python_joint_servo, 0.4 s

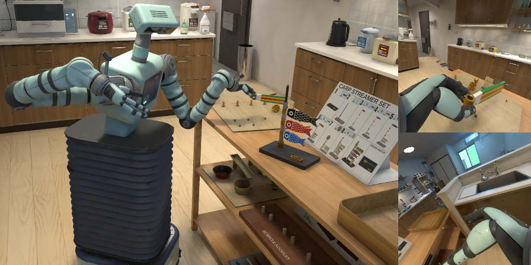R joints -65 53 100 131 127 -56 99, 296 -478 343, 72 57 -39, 53 -82 -21, 81, tips 13 -10 103, 18 89 104, 3 90 105. L joints 30 13 10 134 14 -128 137, 507 373 133, 79 6 -61, 7 -100 0, 13, tips 13 -26 104, 21 -51 105, 5 -52 105. Torso joints 167. Base. Camera 748 -1523 732, -24 89 -39, 96 27 3
right.servo_j([-1.137, 0.922, 1.747, 2.281, 2.225, -0.976, 1.732])
right.gripper.move(0.081)
right.move_thumb(0.013, -0.010, 0.103)
right.move_index(0.018, 0.089, 0.104)
right.move_middle(0.003, 0.090, 0.105)
left.servo_j([0.517, 0.219, 0.168, 2.335, 0.244, -2.229, 2.392])
left.gripper.move(0.013)
left.move_thumb(0.013, -0.026, 0.104)
left.move_index(0.021, -0.051, 0.105)
left.move_middle(0.005, -0.052, 0.105)
torso.move(0.167)
base.move(0.000, 0.000, 0.000)

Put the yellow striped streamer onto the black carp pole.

right.servo_j([-1.136, 0.920, 1.747, 2.282, 2.227, -0.978, 1.730])
left.servo_j([0.776, 0.197, 0.108, 2.204, 0.254, -2.283, 2.392])
left.gripper.move(0.000)
left.move_thumb(0.014, -0.046, 0.097)
left.move_index(0.018, -0.041, 0.101)
left.move_middle(0.005, -0.042, 0.101)
